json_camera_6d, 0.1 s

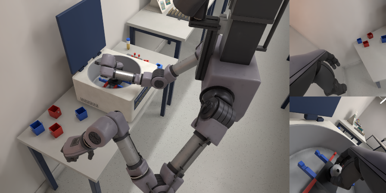R -198 -142 1556, -4 70 72, 33 -67 67, 32, tips 15 22 124, 22 69 126, 5 70 125, -12 43 55, -28 41 51. L -238 217 874, -4 70 71, 98 16 -11, 55, tips 15 -12 124, 24 -82 125, 5 -82 125, -11 -40 66, -27 -37 59. Base. Camera 1183, 4 -70 -71
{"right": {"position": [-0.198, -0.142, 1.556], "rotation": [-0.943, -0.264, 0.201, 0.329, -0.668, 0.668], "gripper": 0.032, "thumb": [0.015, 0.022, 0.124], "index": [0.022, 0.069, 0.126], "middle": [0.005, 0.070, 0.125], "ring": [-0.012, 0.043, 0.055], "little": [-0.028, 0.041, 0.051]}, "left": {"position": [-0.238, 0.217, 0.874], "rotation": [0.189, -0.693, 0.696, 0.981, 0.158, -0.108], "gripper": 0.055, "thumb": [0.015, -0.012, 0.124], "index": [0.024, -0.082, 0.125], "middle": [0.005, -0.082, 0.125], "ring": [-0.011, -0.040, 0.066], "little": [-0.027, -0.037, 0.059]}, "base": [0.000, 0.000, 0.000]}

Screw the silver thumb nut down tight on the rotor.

{"right": {"position": [-0.197, -0.140, 1.556], "rotation": [-0.942, -0.265, 0.205, 0.332, -0.666, 0.668], "gripper": 0.033, "thumb": [0.015, 0.022, 0.124], "index": [0.022, 0.069, 0.126], "middle": [0.005, 0.071, 0.125], "ring": [-0.012, 0.042, 0.056], "little": [-0.028, 0.041, 0.051]}, "left": {"position": [-0.237, 0.218, 0.874], "rotation": [0.189, -0.693, 0.696, 0.981, 0.158, -0.109], "gripper": 0.055, "thumb": [0.014, -0.012, 0.124], "index": [0.024, -0.082, 0.125], "middle": [0.005, -0.082, 0.125], "ring": [-0.011, -0.040, 0.066], "little": [-0.027, -0.037, 0.059]}, "base": [0.000, 0.000, 0.000]}
